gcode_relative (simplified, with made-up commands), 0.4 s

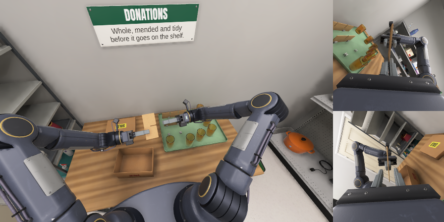R 443 -121 268, -1 100 -2, 62 -1 -79, 30. L 419 -16 253, 1 -100 -5, -60 -5 80, 2. Base. Head -15 47. Camera 50 -21 800, 65 -18 -74, -26 -96 0

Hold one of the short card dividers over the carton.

T1 G91 G1 X33.1 Y-45.0 Z-22.1 A-11.0 B-5.7 C5.0 S30.3
T2 G91 G1 X-9.0 Y41.1 Z-13.8 A14.9 B2.9 C3.6 S0.3
